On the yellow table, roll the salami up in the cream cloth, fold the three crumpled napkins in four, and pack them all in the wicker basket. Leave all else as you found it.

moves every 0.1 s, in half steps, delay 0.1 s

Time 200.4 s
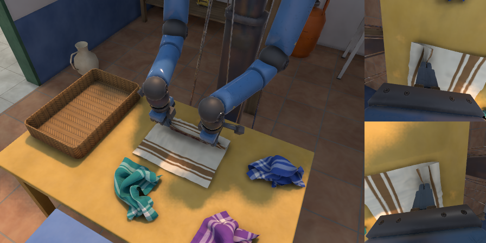C547 R488694429514595528545469583002e495630490 L531694406515595527455531416002e577630445

R497512495 L497512495
R498504499502500501500
hold
R501498502500500500500
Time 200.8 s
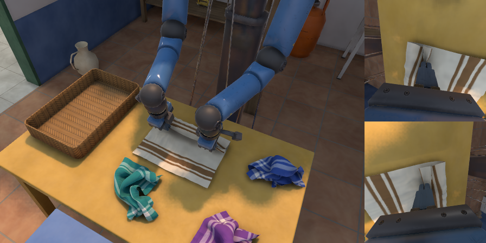C547 R487696428516594530545466583002e494629488 L530696405517594530455534417002e576630444

hold
R500500500
hold
hold
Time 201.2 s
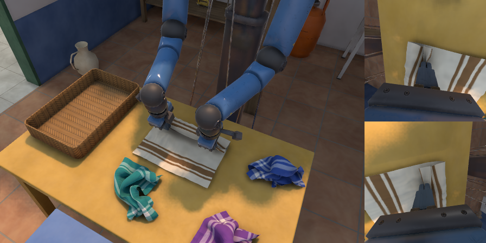C547 R488696428516594530545466583002e494629488 L530696405517594530455534417002e576630444

R499502498500500500510 L499500498502500501510
R497502495501500498516 L497500495502500501516
R496502491 L496500491
R496502491500500500514 L494502490500500500521
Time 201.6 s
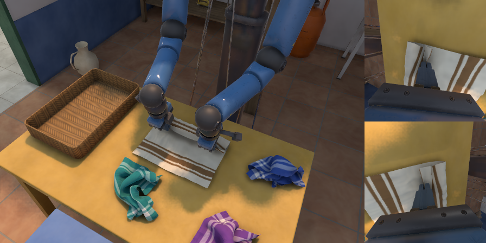C547 R487696427517594530545466583015e493629486 L530696404516594530455534417007e575629443

R496500491 L494502490
R496500493 L496500493
hold
hold
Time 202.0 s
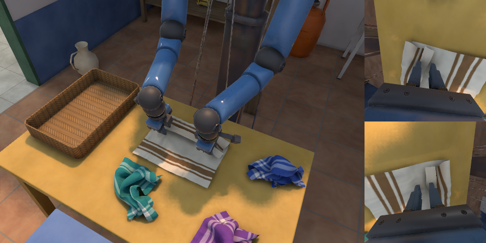C547 R486697425516594530545466583022e493628485 L529697402516594530455534417023e574628441

hold
hold
hold
R490484483490506506508 L495482480490498506506
R483466469482514512514 L493464463481496509508
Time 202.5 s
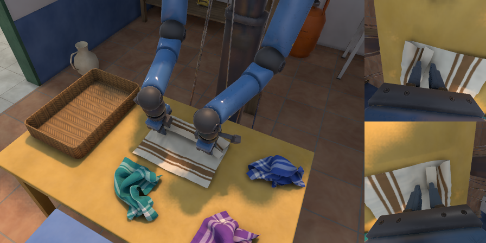C547 R485695424515595527547469583022e493628485 L528695400515595528455531416023e574629442

R495460478486522513500 L504460470481490508500
R509464496493530513521 L517462484486486505510
R517466505495534511500 L523466490491486504500
R525468507496536509506 L528468489491486502500
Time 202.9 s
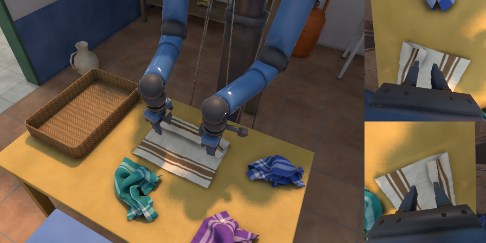C547 R486687421510598517566481573043e495630490 L531687395508598518462519410033e579630445

R528472505496534509500 L530470487489486501500
R527478507496534509506 L530472487489484501504
R527484507494534509500 L532474488491484502500
R529488508494534509505 L532478488491486502500
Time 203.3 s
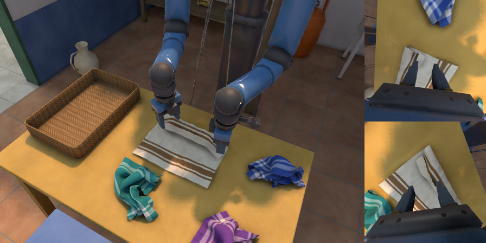C547 R492682423507599510584489553055e497631496 L538680393505599511473512405037e584632449

R529494508496536507500 L530480489493484502500
R527500509498536506504 L529482491496482501500
R527502509499536504500 L532482490496480499500
R528504510499536502504 L534482488496480499503
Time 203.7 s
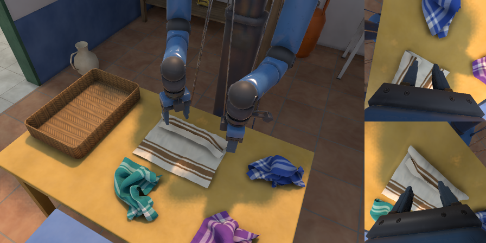C547 R499681425504600506596495528064e499632500 L545676390503600507486507401037e587632451

R532504511498536501500 L534484490496482501500
R532506511497536503504 L536486491498480501500
R532506513498536501500 L536486491498480499500
R530506512498536501504 L534486490496480499504
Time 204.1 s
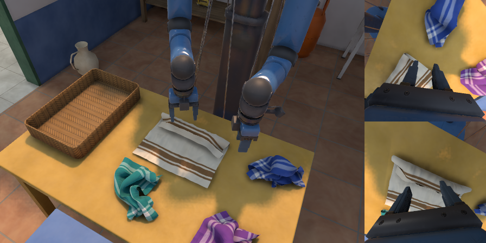C547 R506683427503600504600497501072e500633504 L552673388501600505501505400040e589633453

R528506512499536502500 L531486492496482501500
R528506512499536502504 L529488493498482501500
R527506509497536503500 L527490493498480499500
R523506508497536503505 L525490492496480499500
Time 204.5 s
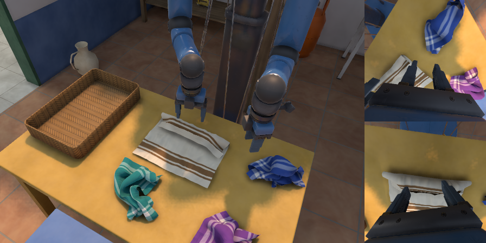C547 R512684429502600501596499473080e500633507 L559670386500600503516503401041e590633455

R517504507499536502500 L520492493496480501500
R513502506499532502500 L516494496498482501500
R507502504499520502500 L509496498498490499500
hold
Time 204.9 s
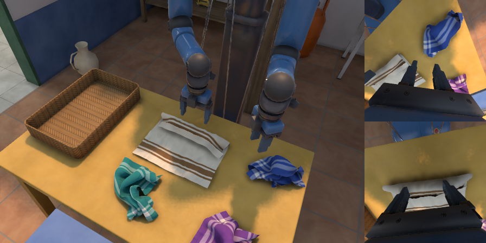C547 R515685430500600500588500452085e500633508 L563669385500600500528500404041e591633456

L500500500
L500500500500500500500
R500502500
R501514498
R501528498
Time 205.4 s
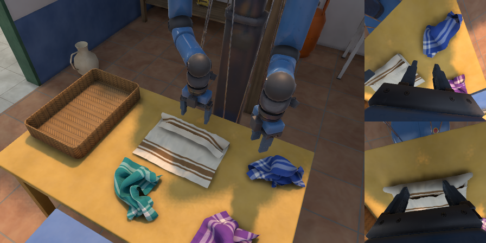C547 R515685430500600500588500452085e500633508 L563669385500600500528500404041e591633456

R500534500498500499500
R500532500
R500518500
hold
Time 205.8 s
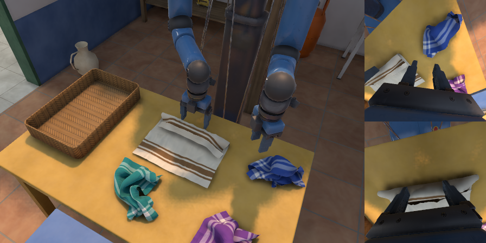C547 R515692430500600500588500452085e500633509 L563669385500600500528500404041e591633456

R500500500500498500500
hold
hold
hold
hold
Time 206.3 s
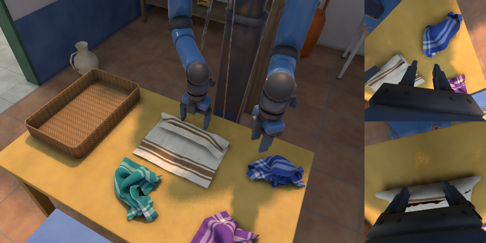C547 R515693430500600500588500453085e500633509 L563669385500600500528500404041e591633456

R500502500
R499502498
R494500490
R491498485
R490498483
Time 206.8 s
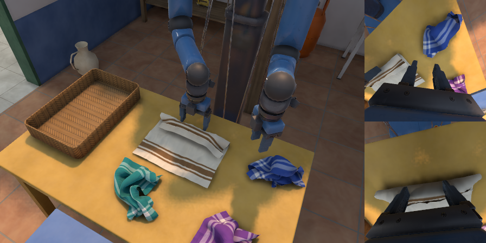C547 R514693428500600500588500453085e500633507 L563669385500600500528500404041e591633456

R489500480
R487500478
R488500476
R488502476
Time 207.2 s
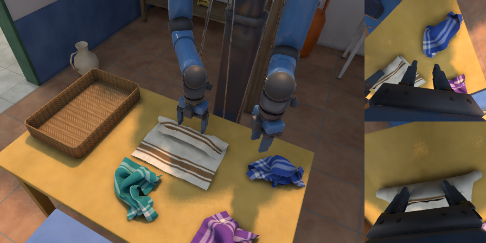C547 R511692424500600500588500453085e501632503 L563669385500600500528500404041e591633456

R486502474
R486504474
R484504473
R484506475
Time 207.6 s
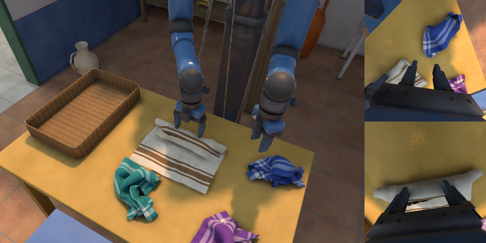C547 R508692418500600500588500453085e501632498 L563669385500600500528500404041e591633456

R486504474
R486504476
R486502476
R486502476
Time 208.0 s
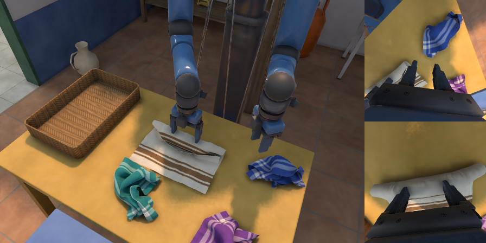C547 R505692412500600500588500453085e500630492 L563669385500600500528500404041e591633456

R486504476
R488506476
R487506478
R487506478
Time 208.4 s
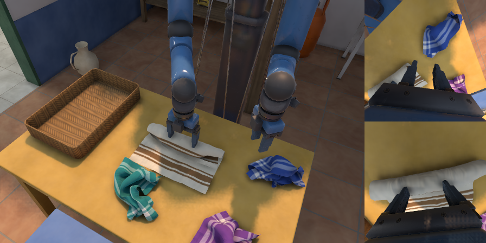C547 R502692407500600500588500453085e500629487 L563669385500600500528500404041e591633456

R489508480
R490510483
R492510490
R497510497
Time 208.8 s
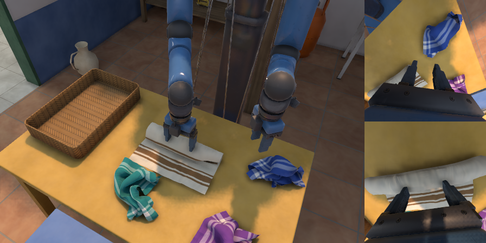C547 R500692403500600500588500453085e499628483 L563669385500600500528500404041e591633456

R499510502 L500500500
hold
hold
R504490509
